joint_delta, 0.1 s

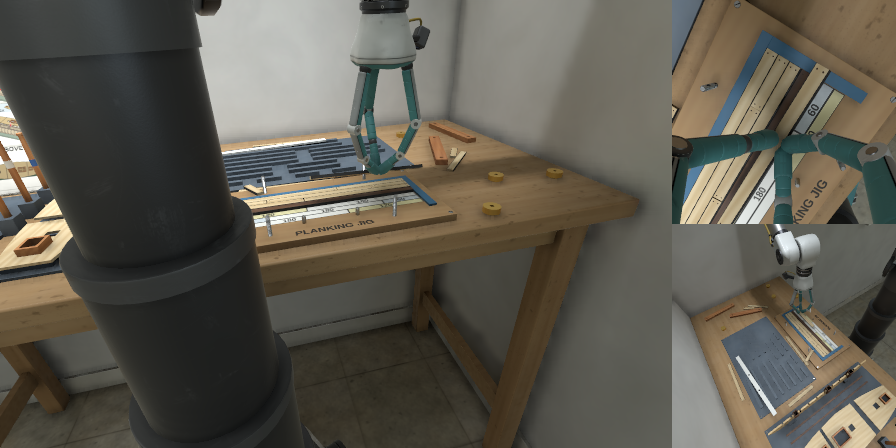R joints 35 89 -88 138 -139 59 84, 154 -317 886, 5 -1 -100, -94 33 -6, 2, tips 0 -12 199, 2 3 198, -6 3 197. Torso joints 528. Base. Camera -243 -2 1070, 75 -44 -49, -53 -85 -6

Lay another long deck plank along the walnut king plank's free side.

R480460488505441523555499t500511496i487491494m512494495 B500500500
